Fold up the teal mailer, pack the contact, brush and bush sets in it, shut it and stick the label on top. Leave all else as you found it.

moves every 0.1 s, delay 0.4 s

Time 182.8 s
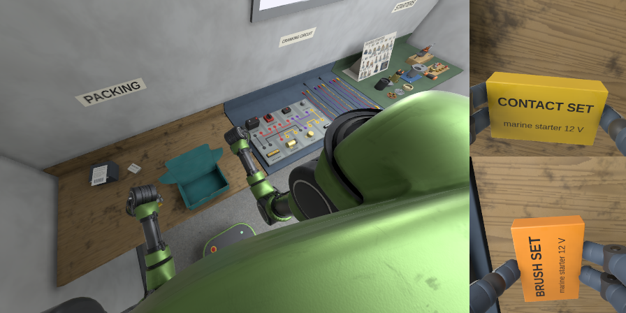C561 R510698375488598518418500442047t500470645i512535646m488533646e539655277 L399698294489596525418506443085t500549645i512447647m488448647e448655209

R500499491500501500500 L554501534506504501500
L552504535505503500500
L546512537500503499500
L540521539495502497500
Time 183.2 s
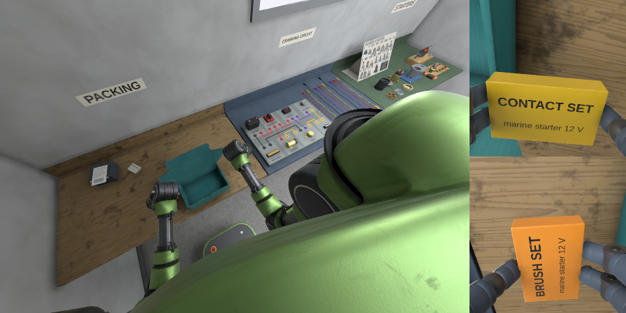C561 R510697355489598518414500449047t500470645i512535646m488533646e546655264 L418697303489594532416508447085t500549645i512447647m488448647e447655209

L531531538489501496500
L523539533485501495500
L514545524482500496500
L507548515481500497500
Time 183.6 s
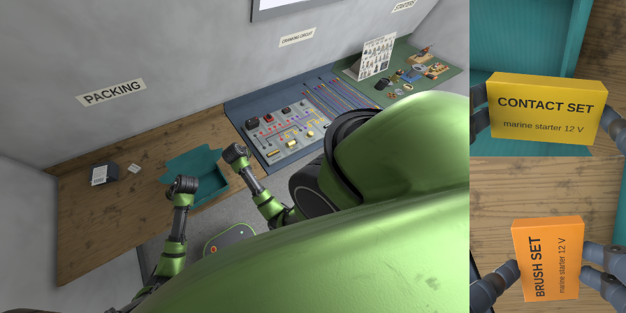C561 R509697353490598518414500450047t500470645i512535646m488533646e547655263 L434699314489592538414510450085t500549645i512447647m488448647e446656217

L502542506485500499500
L500533501
L500520499
hold
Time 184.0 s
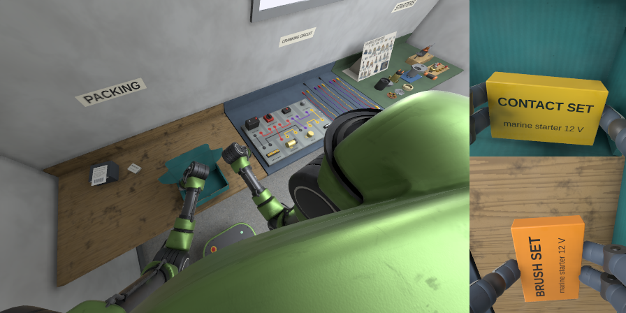C561 R509697353490598518414500450047t500470645i512535646m488533646e547655262 L443711326493597523414506450085t500549645i512447647m488448647e449653236

hold
hold
hold
hold
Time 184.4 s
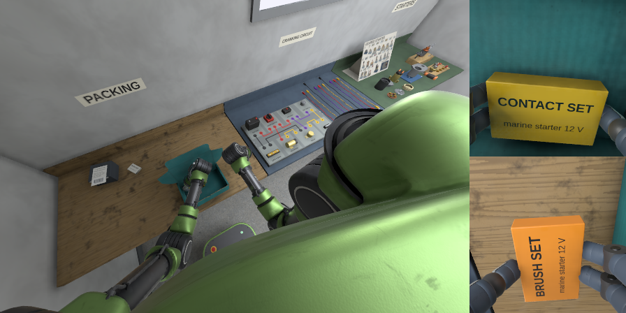C561 R509697352490598518414500450047t500470645i512535646m488533646e547655262 L444723327494599510414500450085t500549645i512447647m488448647e450651246

hold
hold
R499499498
hold
hold
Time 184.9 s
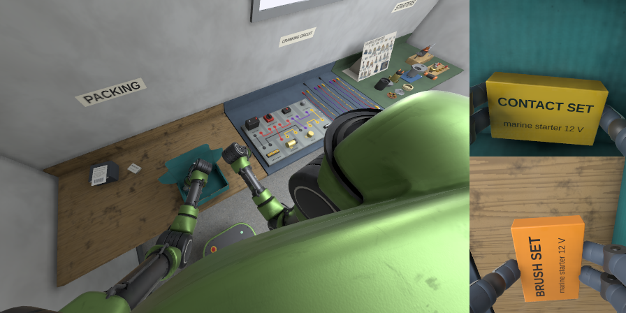C561 R509697353490598518414500450047t500470645i512535646m488533646e547655262 L444724327494599510414500450085t500549645i512447647m488448647e450650246

hold
L500500499t500491500i500507500m500508500
Lt500497500i500502500m500503500
L500499499t500501500i500499500m500499500
Lt500502500i500498500m500498500
Lt500503500i500497500m500497500
Li500497500
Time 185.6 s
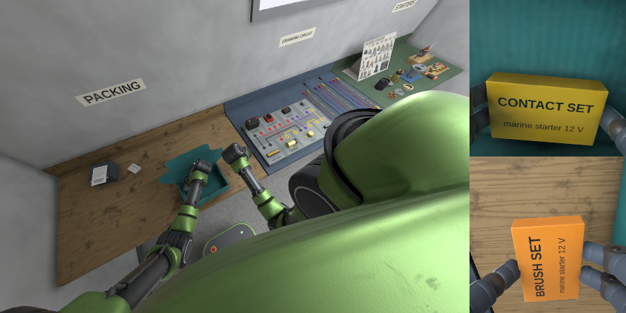C561 R509697353490598518414500450047t500470645i512535646m488533646e547655262 L444724327494599510414500450085t500549645i512447647m488448647e450651246

Lm500498500
Lt500504500i500501500m500501500
Lt500506500i500499500m500498500
L499499498t500506500
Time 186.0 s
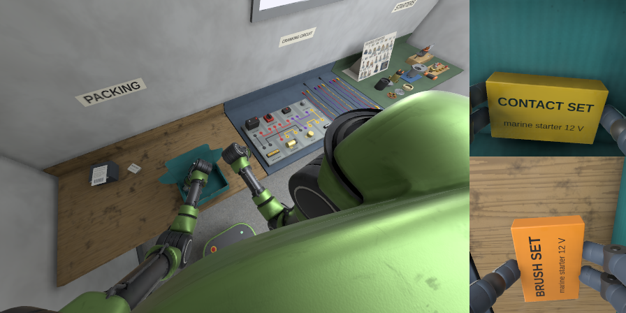C561 R509697353490598518414500450047t500470645i512535646m488533646e547655262 L444724327494599511414500450091t500552645i512444647m488445647e450651247

Li500498500
L500498499
L500496499501500500500
L501481498505500500500
L501464496510500500500
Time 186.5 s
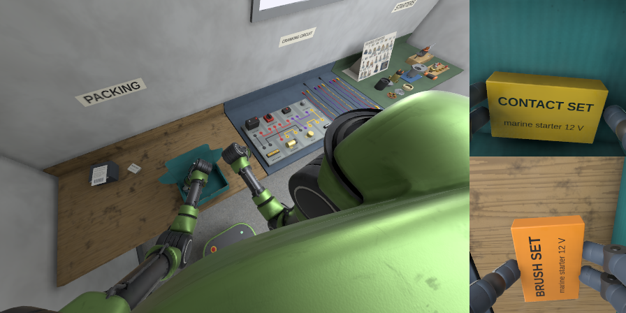C561 R509697353490598518414500450047t500470645i512535646m488533646e547655262 L444724327494599511414500450098t500558645i512443647m488443647e450651247

L502453493515500500500
L503451491517500501500
L506458487518500501500
L508465484519500502500
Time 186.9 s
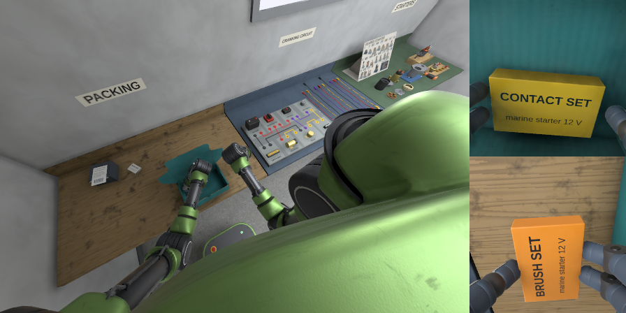C561 R509697352490598518414500450047t500470645i512535646m488533646e547655262 L444721327494599513414501450100t500559645i512442647m488443647e450651245

L510472480520499503500
R497499497 L507476479520500503500
R483499486502500502500 L487483480513504503500
R466499474504500504500 L463490481505509502500i500499500m500499500
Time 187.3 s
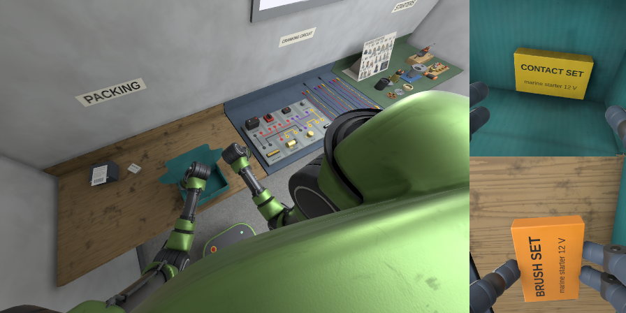C561 R509697353490598518414500450047t500470645i512535646m488533646e547655262 L445706325493595531414510451100t500559645i512442647m488443647e449654233

R452499464506500506500 L444495483499512502500
R447500460506500507500 L436498483497514502500
R446501459506500507500 L434498484496514503500
R446502459505500506500t500509499m500487497 L434499483496514503500t500501500m500499500
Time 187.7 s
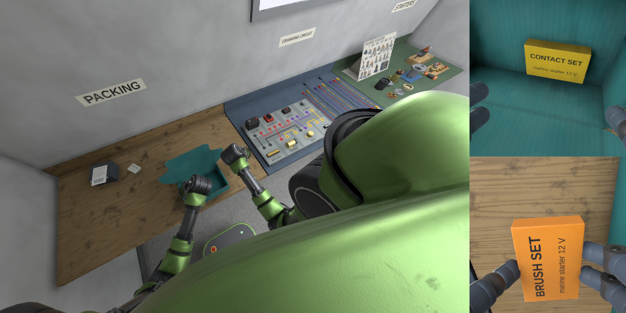C561 R506697351489597519414500450047t500470645i512534646m488533646e547655262 L445699319492587549412517455100t500559645i512442647m488443647e446656218

R447509462502500503500 L434498483495514504500
R450518466497500498500 L434499483496514504500
R455531472492500494500 L434498484496514504500
R462540478490499491500 L434499485496514503500t500501500i500499500
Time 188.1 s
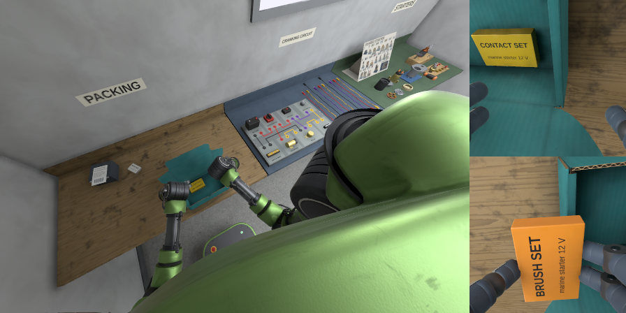C561 R489697339482595526414498450047t500470645i512535646m488533646e551655262 L425698315497588547406514469100t500559645i512442647m488442647e446655209

R474548484492499493500 L434498486495514503500
R486551490 L436497489495514504500
R495546494498500499500 L440495500495514504500
R500537496 L447493511496514504500
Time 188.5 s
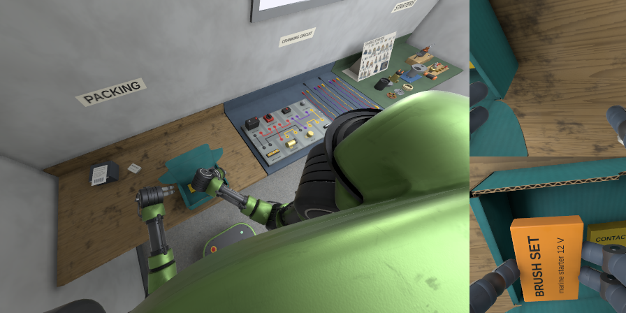C561 R473704329485596524413499450047t500469645i512534646m488532646e545656268 L403698310502591542402509484101t500560645i512442647m488441647e449655208

R501523498 L463493513497510503500
L480496509
hold
hold
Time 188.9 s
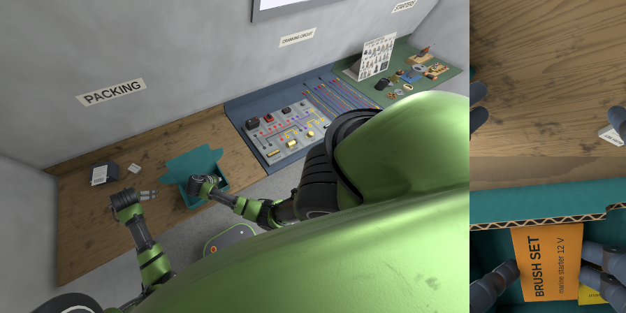C561 R468720325490598518414501450047t500469645i512534646m488532646e537655271 L383697308506593537400506500102t500560645i512441647m488441647e447656215

L502499499
hold
hold
hold
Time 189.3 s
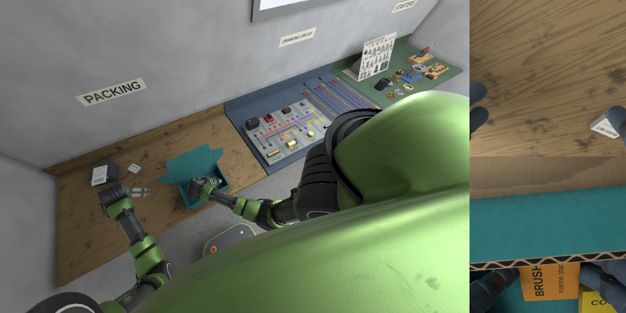C561 R468724325489598518414500450047t500469645i512534646m488532646e537655271 L376696311506594534400504506103t500560645i512441647m488441647e442655222

L502500500
hold
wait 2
Rt500508499i500497500m500491499 L486495514499505501500i500499500m500499500
Rt500503500i500499500m500497500 L471491530497509502500
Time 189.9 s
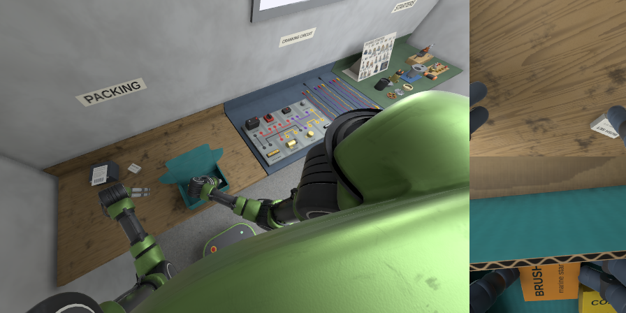C561 R468724325489598518414500450047t500469645i512534646m488532646e537655271 L376696311506594534400504506103t500560645i512441647m488441647e442655222

R501499500t500499500i500501500m500501500 L458487543496513502500
L455487547495514502500t500501500m500499500
Rt500498500i500502500m500501500 L454486548496514503500
R501496499t500497500i500503500m500502500 L455486547496514503500
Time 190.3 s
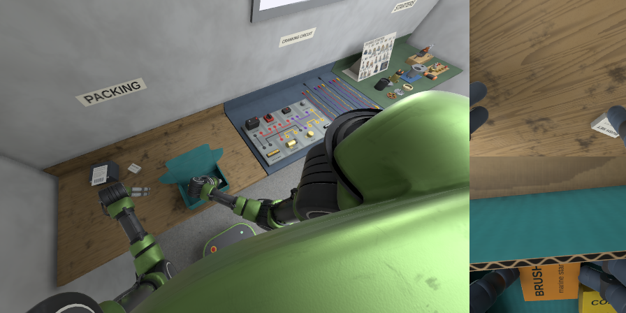C561 R468724325489598518414500450048t500469646i512534646m488532646e536655272 L374696313506594534400504509103t500560645i512441647m488441647e441655223

R501480499t500492500i500507500m500506500 L455485547496514503500
R500463500t500492500i500506500m500506500 L455485547496514503500i500499500m500499500
R500452501501500501500t500495500i500502500m500504500 L455485547496514503500
R500451501502500502500 L458486545496514503500
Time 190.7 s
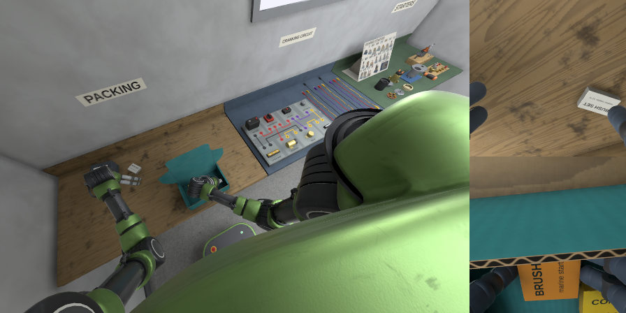C561 R468724325489598518414500450051t500467646i512535646m488534646e537655271 L360692328509596528403502524104t500561645i512440647m488440647e428651240

R501458501505500507500 L470490532497510503500
R502466500509500511500 L484493517
R502472500511500515500
R505475501511500516500t500499500i500501501m500501501
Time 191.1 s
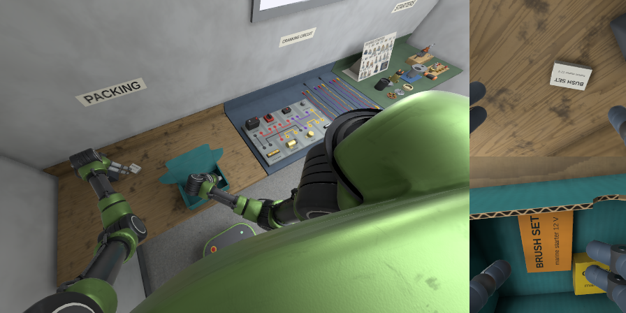C561 R468713325489598519414500450064t500460646i512540646m488539646e538655271 L345688344510597521408501539105t500561645i512440647m488440647e413640257

R516474508505499514500
R530473518498497510500t500498500i500502500m500502500
R540471525492496508500i500501500
R545470528490495506500t500498500i500502500m500502500
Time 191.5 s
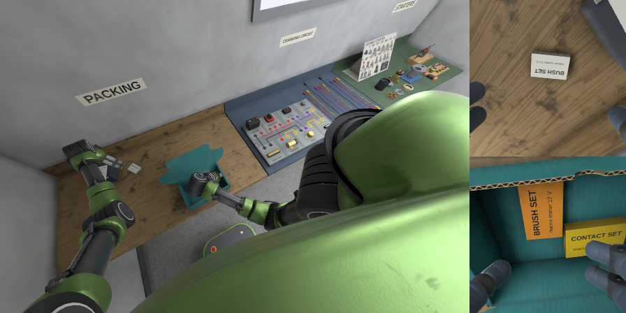C561 R468702326477593528414494449063t500460646i512540646m488539646e544655268 L339686350510598518411501545105t500561645i512440647m488440647e406630265

R547470528489495506500i500501500
R547470528489495506500t500498500i500502500m500502500
R547470528489495506500
R547470528489495506500t500498500i500502500m500502500
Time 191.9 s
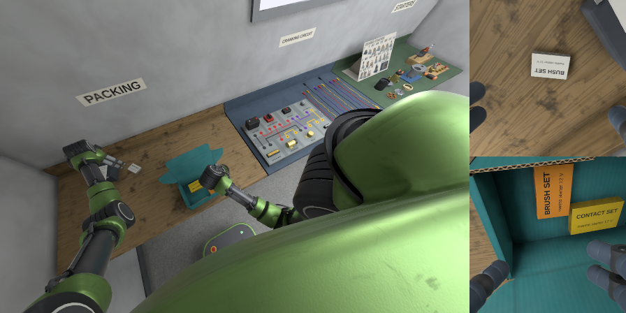C561 R476693332465591525417483447067t500458646i512541647m488541647e552655263 L339686350510598518411500545105t500561645i512440647m488440647e405630266

R547470528489495505500t500498500
R544472527490495505500m500501500
R532479519493496503500
R518488510496498502500
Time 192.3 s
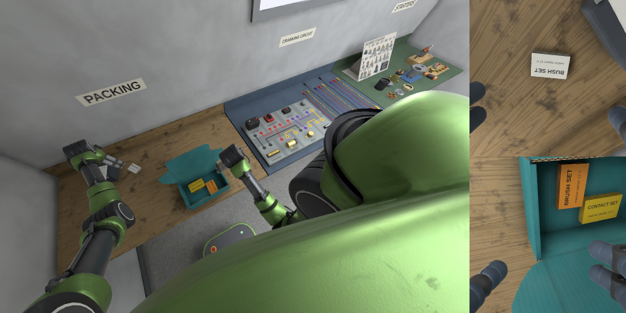C561 R491683340458590510422470446070t500456646i512543647m488543647e551655259 L339686350509598518411500545105t500561645i512440647m488440647e405631266

hold
L501499498
hold
R501500499
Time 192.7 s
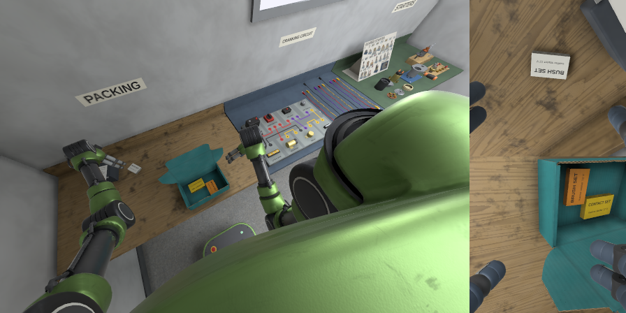C561 R504675348452588499427459445072t500455646i512544647m488544647e545655265 L339686350509598518411500545105t500561645i512440647m488440647e405630265

hold
hold
R502501500 L500499500
hold
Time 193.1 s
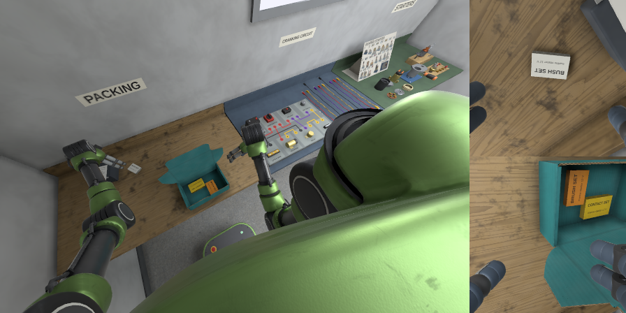C561 R505674348452588498427459446072t500455646i512544647m488544647e545656266 L339686350509598518411500545105t500561645i512440647m488440647e405631265

L500499499
hold
hold
R501501500 L501501499
R501507500e499508502 L501507499e499506501
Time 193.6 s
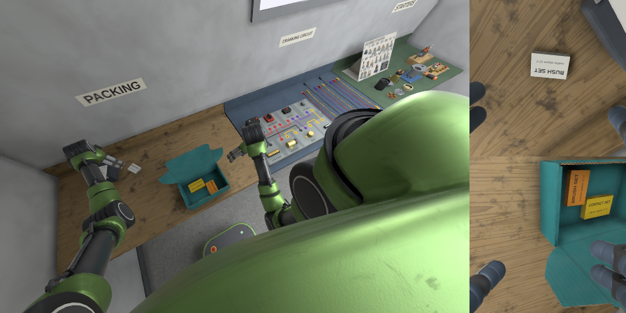C561 R505675348452588498427459446072t500455646i512544647m488544647e545655266 L339686350509598518411500545105t500561645i512440647m488440647e405630265

R501516500e499517502 L501516499e499515501
R501526499e500525501 L501525499e499523501
R500533499e500528499 L501532499e499526501
R500532499e500528499 L500530500e499526501
R500529499e500528500 L500529499e499526501
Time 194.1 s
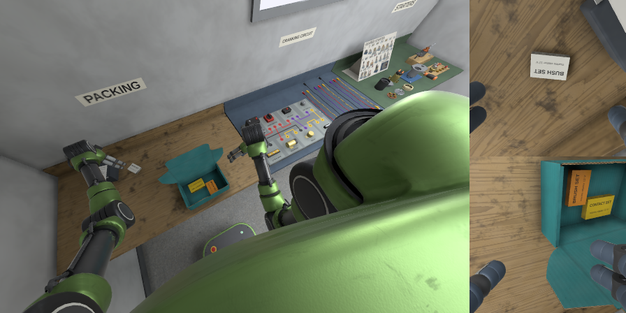C561 R505675349452588498427459446072t500455646i512544647m488544647e545655266 L339687350509598518411500545105t500561645i512440647m488440647e405630266

R501526499e500528501 L501526499e499526501
R501526499e500527501 L501526499e499526501
R501526499e499527502 L501525499e499526501
R501521499e499527504 L501520499e499526501
